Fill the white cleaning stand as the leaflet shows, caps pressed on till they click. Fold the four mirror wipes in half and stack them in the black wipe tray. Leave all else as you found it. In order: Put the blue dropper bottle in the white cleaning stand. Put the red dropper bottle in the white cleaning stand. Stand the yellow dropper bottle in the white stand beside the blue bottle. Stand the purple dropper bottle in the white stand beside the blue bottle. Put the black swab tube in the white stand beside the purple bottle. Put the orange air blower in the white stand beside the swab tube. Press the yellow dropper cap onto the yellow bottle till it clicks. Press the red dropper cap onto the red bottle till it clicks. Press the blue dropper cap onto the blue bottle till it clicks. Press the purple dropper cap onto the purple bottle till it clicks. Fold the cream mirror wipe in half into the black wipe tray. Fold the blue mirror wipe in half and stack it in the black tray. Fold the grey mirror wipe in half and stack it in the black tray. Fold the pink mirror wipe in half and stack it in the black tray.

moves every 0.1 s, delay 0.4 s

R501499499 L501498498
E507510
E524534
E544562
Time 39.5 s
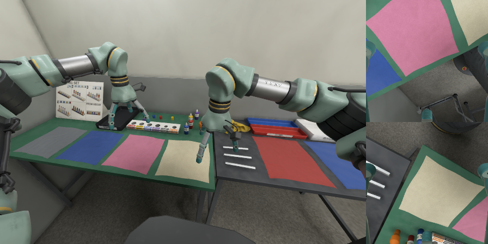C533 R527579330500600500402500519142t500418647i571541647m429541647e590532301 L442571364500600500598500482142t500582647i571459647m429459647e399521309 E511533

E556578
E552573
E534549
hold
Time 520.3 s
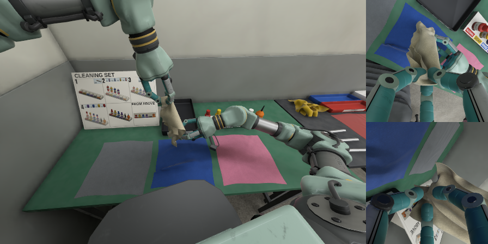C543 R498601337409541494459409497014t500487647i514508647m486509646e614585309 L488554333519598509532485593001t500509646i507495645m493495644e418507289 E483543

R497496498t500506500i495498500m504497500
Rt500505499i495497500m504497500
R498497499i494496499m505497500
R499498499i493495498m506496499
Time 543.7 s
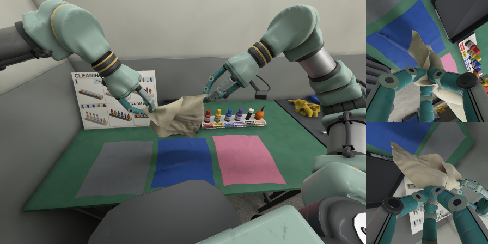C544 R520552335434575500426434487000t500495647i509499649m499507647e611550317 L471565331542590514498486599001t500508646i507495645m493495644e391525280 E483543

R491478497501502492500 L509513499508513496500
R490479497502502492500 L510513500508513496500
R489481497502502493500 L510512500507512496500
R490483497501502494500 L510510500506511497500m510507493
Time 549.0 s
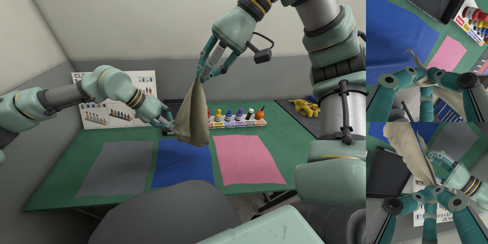C544 R514536334451587507413452491000t500495647i509498649m500507647e595530324 L487586335560579514529462588003t500510645i508496644m492495644e393547288 E483543

L489496495
L489497495502500499500
L489498495502500499500
L489500495
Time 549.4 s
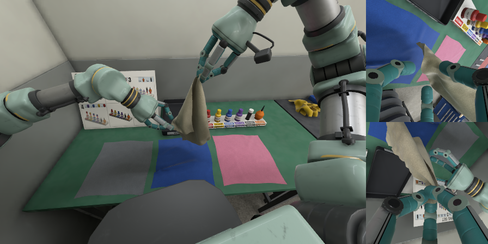C544 R514536334451587507413452491000t500495647i509498649m500507647e595530324 L484584334561578515529461587040t500528647i524486647m476486647e390547286 E483543

L489500495501500498500
L489501495
L490501494501500498500
L490502494
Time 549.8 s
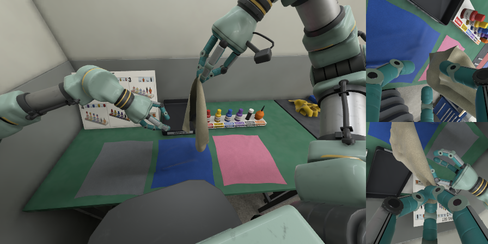C544 R514536334451587507413452491000t500495647i509498649m500507647e596530324 L480584333562577517528458587041t500528647i524486647m475486647e387548283 E483543

L490502494501499499500
L491503494501499499500
L492503495
L494502496501500499500
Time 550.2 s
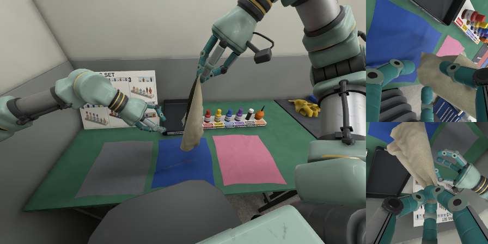C544 R514536334451587507413452491000t500495647i509498649m500507647e596530324 L476584331564575517527457586041t500528647i524486647m475486647e383550280 E483543

L495501497
hold
L499500498
hold
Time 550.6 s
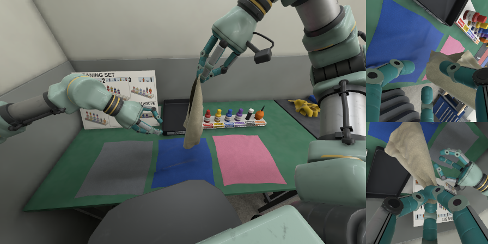C544 R514536334451587507413452491000t500495647i509498649m500507647e596530324 L473586330564574519526456586041t500528647i524486647m475486647e380552277 E483543

hold
hold
hold
hold
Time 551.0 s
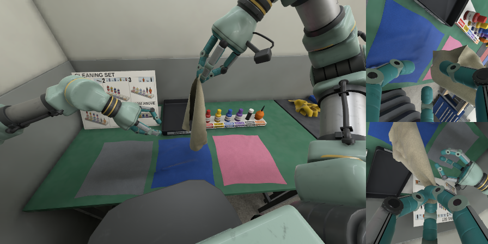C544 R514536334451587507413452491000t500495647i509498649m500507647e596530324 L473586330565574519526456586041t500528647i524486647m475486647e380552276 E483543

hold
hold
hold
hold
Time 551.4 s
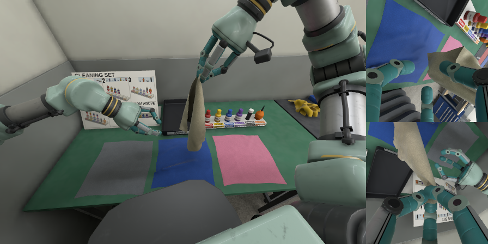C544 R514536334451587507413452491000t500495647i509498649m500507647e596530324 L473586330565574519526456586041t500528647i524486647m475486647e380552276 E483543

hold
hold
hold
hold
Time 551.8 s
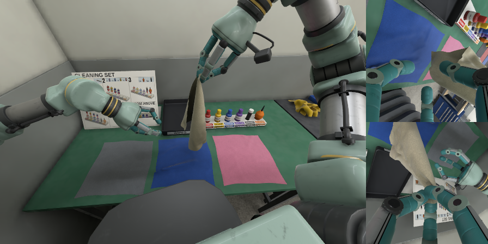C544 R514536334451587507413452491000t500495647i509498649m500507647e596530324 L473586330565574519526456586041t500528647i524486647m475486647e380552276 E483543

hold
hold
hold
hold
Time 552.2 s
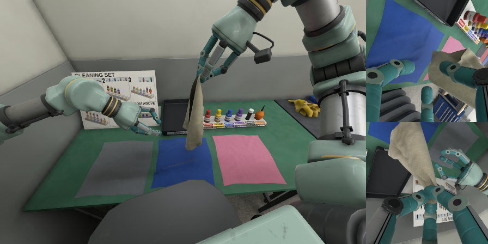C544 R514536334451587507413452491000t500495647i509498649m500507647e596530324 L473586330565574519526456586041t500528647i524486647m475486647e380552276 E483543

hold
hold
hold
hold
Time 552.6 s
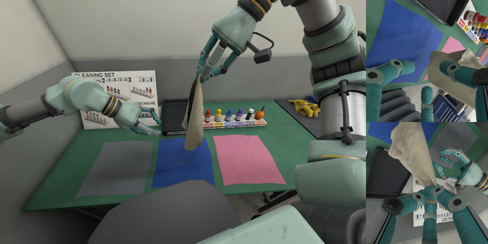C544 R514536334451587507413452491000t500495647i509498649m500507647e596530324 L473586330565574519526456586041t500528647i524486647m475486647e380552276 E483543

hold
hold
hold
hold
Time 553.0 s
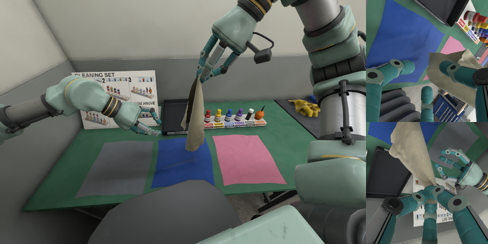C544 R514536334451587507413452491000t500495647i509498649m500507647e596530324 L473586330565574519526456586041t500528647i524486647m475486647e380552276 E483543

hold
hold
hold
hold
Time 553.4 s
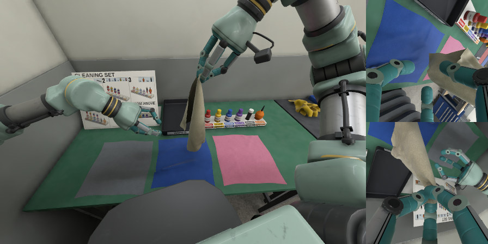C544 R514536334451587507413452491000t500495647i509498649m500507647e596530324 L473586330565574519526456586041t500528647i524486647m475486647e380552276 E483543

hold
hold
hold
hold
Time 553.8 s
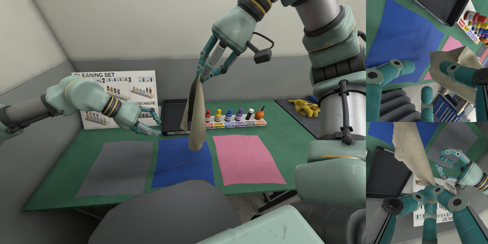C544 R514536334451587507413452491000t500495647i509498649m500507647e596530324 L473586330565574519526456586041t500528647i524486647m475486647e380552276 E483543

hold
hold
hold
hold
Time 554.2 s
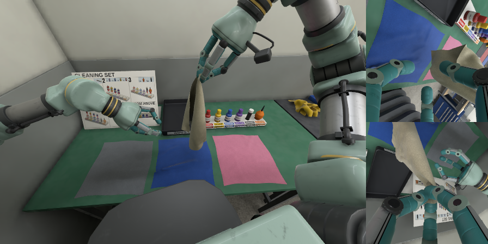C544 R514536334451587507413452491000t500495647i509498649m500507647e596530324 L473586330565574519526456586041t500528647i524486647m475486647e380552276 E483543

hold
hold
hold
hold
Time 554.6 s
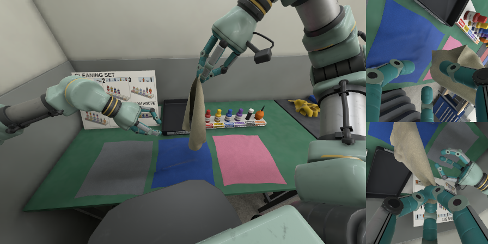C544 R514536334451587507413452491000t500495647i509498649m500507647e596530324 L473586330565574519526456586041t500528647i524486647m475486647e380552276 E483543

hold
hold
hold
hold
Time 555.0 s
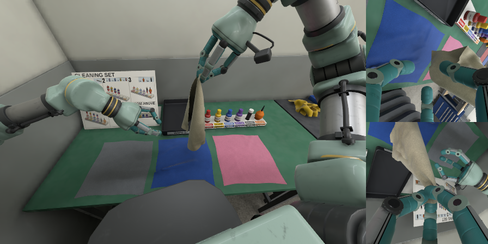C544 R514536334451587507413452491000t500495647i509498649m500507647e596530324 L473586330565574519526456586041t500528647i524486647m475486647e380552276 E483543

hold
hold
hold
hold
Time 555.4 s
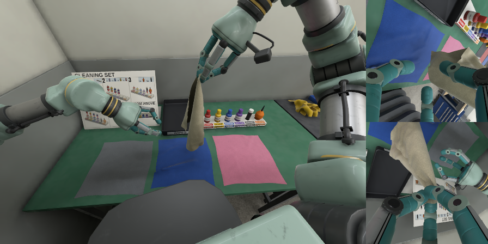C544 R514536334451587507413452491000t500495647i509498649m500507647e596530324 L473586330565574519526456586041t500528647i524486647m475486647e380552276 E483543

hold
hold
hold
hold
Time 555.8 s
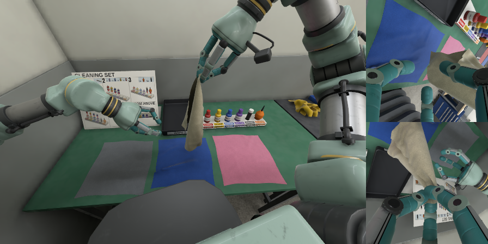C544 R514536334451587507413452491000t500495647i509498649m500507647e596530324 L473586330565574519526456586041t500528647i524486647m475486647e380552276 E483543

hold
hold
hold
hold
hold
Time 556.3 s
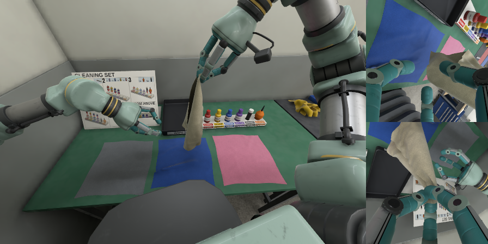C544 R514536334451587507413452491000t500495647i509498649m500507647e596530324 L473586330565574519526456586041t500528647i524486647m475486647e380552276 E483543

hold
hold
hold
hold
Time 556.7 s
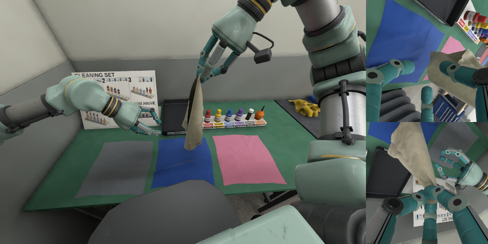C544 R514536334451587507413452491000t500495647i509498649m500507647e596530324 L473586330565574519526456586041t500528647i524486647m475486647e380552276 E483543

hold
hold
hold
hold
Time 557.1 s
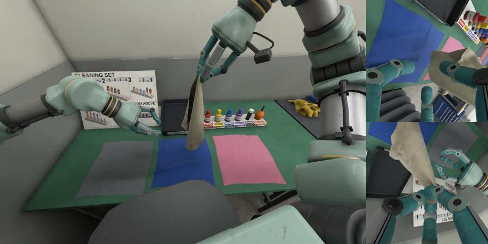C544 R514536334451587507413452491000t500495647i509498649m500507647e596530324 L473586330565574519526456586041t500528647i524486647m475486647e380552276 E483543

hold
hold
hold
hold
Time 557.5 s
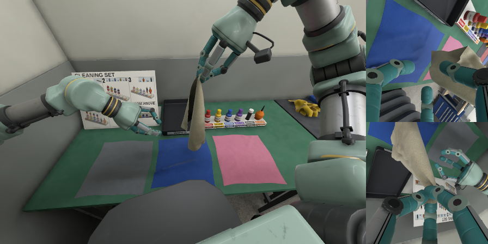C544 R514536334451587507413452491000t500495647i509498649m500507647e596530324 L473586330565574519526456586041t500528647i524486647m475486647e380552276 E483543

hold
hold
hold
hold
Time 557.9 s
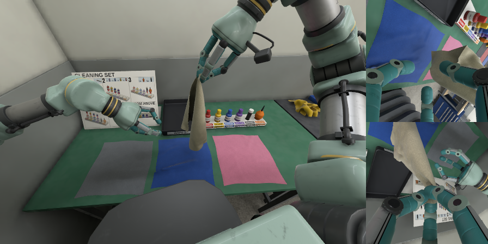C544 R514536334451587507413452491000t500495647i509498649m500507647e596530324 L473586330565574519526456586041t500528647i524486647m475486647e380552276 E483543

hold
hold
hold
hold
hold
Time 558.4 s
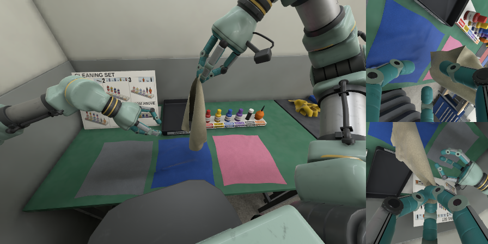C544 R514536334451587507413452491000t500495647i509498649m500507647e596530324 L473586330565574519526456586041t500528647i524486647m475486647e380552276 E483543

hold
hold
hold
hold
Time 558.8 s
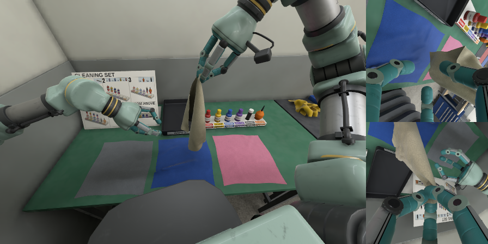C544 R514536334451587507413452491000t500495647i509498649m500507647e596530324 L473586330565574519526456586041t500528647i524486647m475486647e380552276 E483543

hold
hold
hold
hold
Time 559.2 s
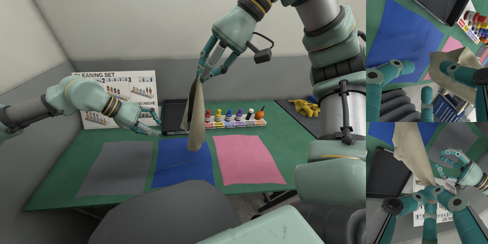C544 R514536334451587507413452491000t500495647i509498649m500507647e596530324 L473586330565574519526456586041t500528647i524486647m475486647e380552276 E483543

hold
hold
hold
hold
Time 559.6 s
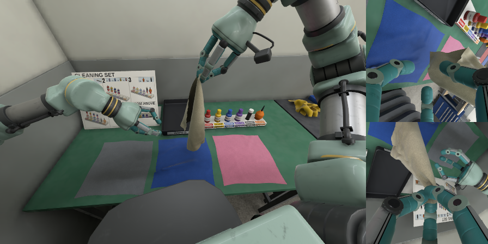C544 R514536334451587507413452491000t500495647i509498649m500507647e596530324 L473586330565574519526456586041t500528647i524486647m475486647e380552276 E483543

hold
hold
hold
hold
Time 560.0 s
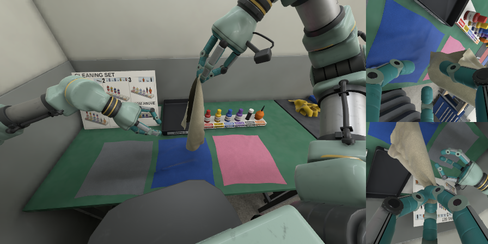C544 R514536334451587507413452491000t500495647i509498649m500507647e596530324 L473586330565574519526456586041t500528647i524486647m475486647e380552276 E483543

hold
hold
hold
hold
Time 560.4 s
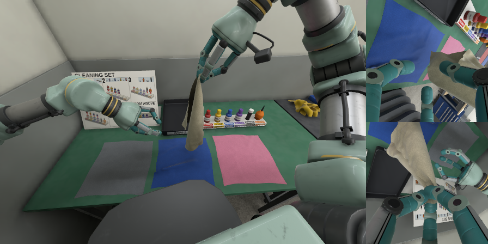C544 R514536334451587507413452491000t500495647i509498649m500507647e596530324 L473586330565574519526456586041t500528647i524486647m475486647e380552276 E483543

hold
hold
hold
hold
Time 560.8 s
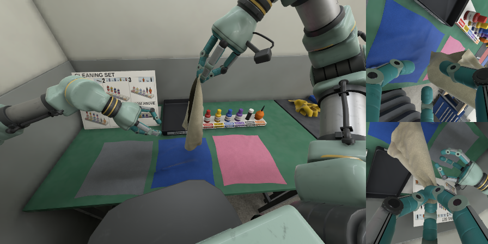C544 R514536334451587507413452491000t500495647i509498649m500507647e596530324 L473586330565574519526456586041t500528647i524486647m475486647e380552276 E483543

hold
hold
hold
hold
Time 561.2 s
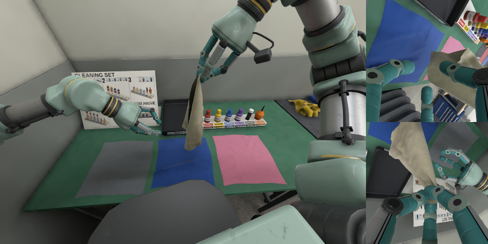C544 R514536334451587507413452491000t500495647i509498649m500507647e596530324 L473586330565574519526456586041t500528647i524486647m475486647e380552276 E483543

hold
hold
hold
hold
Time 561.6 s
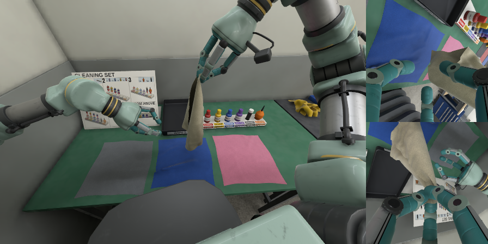C544 R514536334451587507413452491000t500495647i509498649m500507647e596530324 L473586330565574519526456586041t500528647i524486647m475486647e380552276 E483543

hold
hold
hold
hold
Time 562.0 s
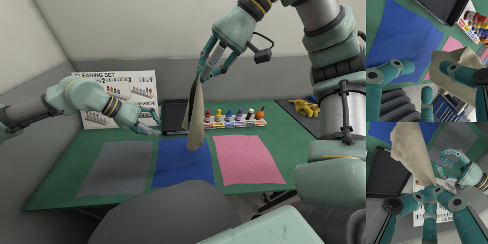C544 R514536334451587507413452491000t500495647i509498649m500507647e596530324 L473586330565574519526456586041t500528647i524486647m475486647e380552276 E483543

hold
hold
hold
hold
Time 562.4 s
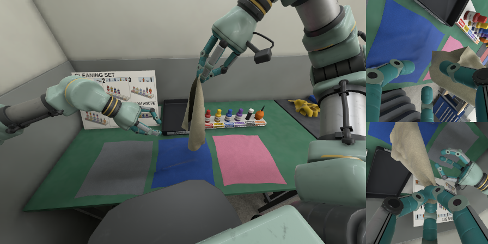C544 R514536334451587507413452491000t500495647i509498649m500507647e596530324 L473586330565574519526456586041t500528647i524486647m475486647e380552276 E483543

hold
hold
hold
hold
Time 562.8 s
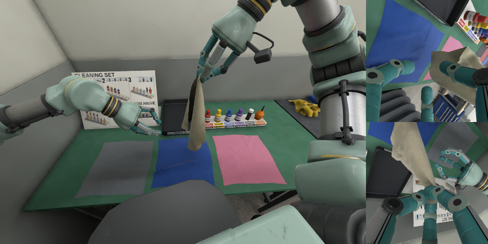C544 R514536334451587507413452491000t500495647i509498649m500507647e596530324 L473586330565574519526456586041t500528647i524486647m475486647e380552276 E483543

hold
hold
hold
hold
